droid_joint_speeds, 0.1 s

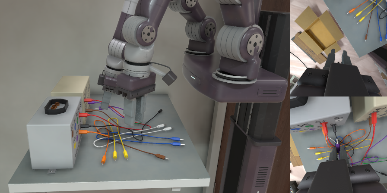R joints -27 45 8 106 -40 11 66, 464 -14 143, 24 -1 -97, -1 -100 1, 12. L joints 23 20 15 118 6 26 -75, 372 309 235, 4 -4 -100, -72 -70 0, 25. Torso joints 860. Base. Camera 416 929 524, -11 -93 -34, -99 10 4

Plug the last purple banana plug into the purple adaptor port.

[-0.47, 0.31, 0.03, -0.44, -1.22, 0.19, 1.61, 1.00, 0.00, -0.03, -0.02, 0.01, -0.01, 0.05, 0.02, 0.74, -0.016, 0.000, 0.000, 0.00]
